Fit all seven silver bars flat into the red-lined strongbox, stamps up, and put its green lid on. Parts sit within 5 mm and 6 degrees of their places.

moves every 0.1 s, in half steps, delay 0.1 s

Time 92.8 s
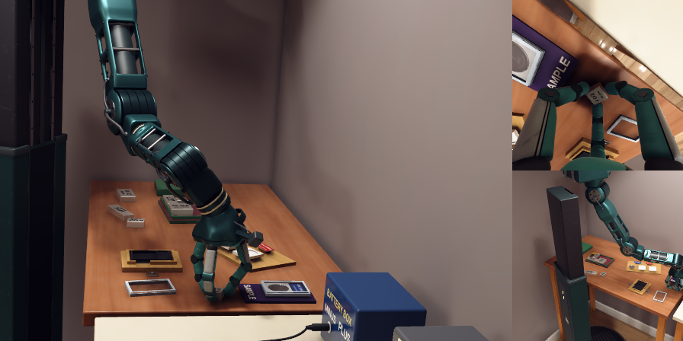C511 R491618581500600500404500472031t500475653i519511652m479512653e441547632

hold
Ri496498500
Ri496498500
Ri496498500
Ri496497500
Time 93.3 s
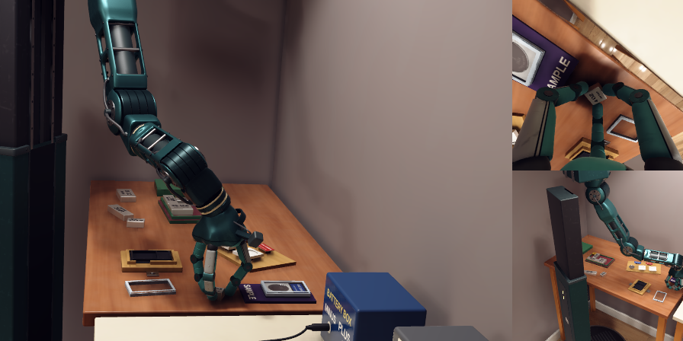C511 R491618581500600500404500472030t500474653i515509652m477513652e441547632

Ri495497500
Ri495497500
Ri495497500
Ri495497500
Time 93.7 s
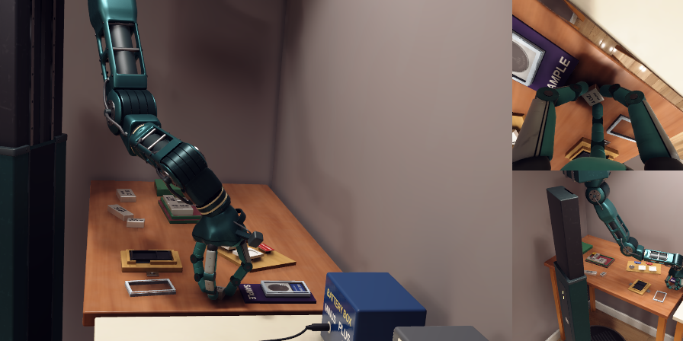C511 R491618581500600500404500472026t500474653i511506653m477513652e441547632

Ri495497499
Rt500503499i496498497m503498499
Rt500507498i493496495m507496498
hold
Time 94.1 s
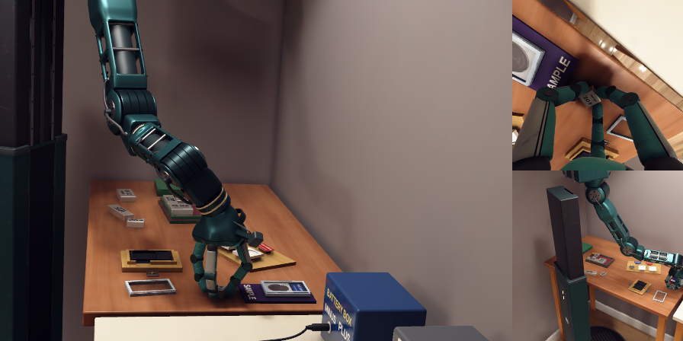C511 R491618581500600500404500472022t500475652i506503652m478513652e441547632

Rt500506498m506496498
Rt500506498i494497497m508496497
Rt500507497i493496495m509495496
Rm509495496
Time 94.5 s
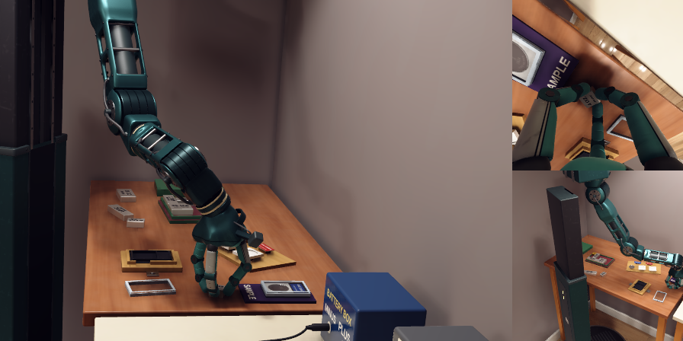C511 R491619581500600500404500472017t500477652i504502651m480512652e441547632

Rt500504499i496498498m505497498
Rt500499500i501500500m500500501
Ri501501500m499501500
Rt500498500i502501500m498501500
